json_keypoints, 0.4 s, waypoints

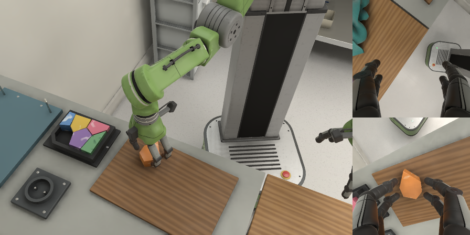R 398 -465 48, -1 0 -100, 77 64 -1, 53, tips 18 -34 147, 18 35 147, -18 35 147, -18 -34 147. L 513 -16 127, 1 -16 -99, -99 -10 1, 126, tips 18 74 147, 18 -74 147, -18 -74 147, -18 74 147. Base. Camera 919 -422 852, -62 3 -79, 6 100 0
{"right": {"points": [398.3, -465.1, 167.9, 369.4, -488.6, 48.1, 425.9, -441.9, 47.7], "thumb": [18.4, -34.3, 146.7], "index": [18.4, 34.9, 146.7], "middle": [-18.4, 35.2, 147.1], "ring": [-18.4, -34.4, 146.8]}, "left": {"points": [511.8, 3.0, 245.1, 439.8, -23.4, 127.3, 585.2, -8.7, 125.9], "thumb": [18.4, 74.0, 146.6], "index": [18.4, -74.1, 146.5], "middle": [-18.4, -74.1, 146.5], "ring": [-18.4, 74.1, 146.5]}, "base": [0.0, 0.0, 0.000]}

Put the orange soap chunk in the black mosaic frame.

{"right": {"points": [398.2, -464.5, 160.5, 375.4, -483.7, 40.7, 419.9, -446.7, 40.3], "thumb": [18.3, -26.0, 146.7], "index": [18.4, 26.9, 146.8], "middle": [-18.4, 25.5, 147.1], "ring": [-18.4, -25.4, 146.9]}, "left": {"points": [511.9, 3.2, 245.0, 440.0, -23.4, 127.3, 585.4, -8.7, 125.8]}, "base": [0.0, 0.1, 0.000]}
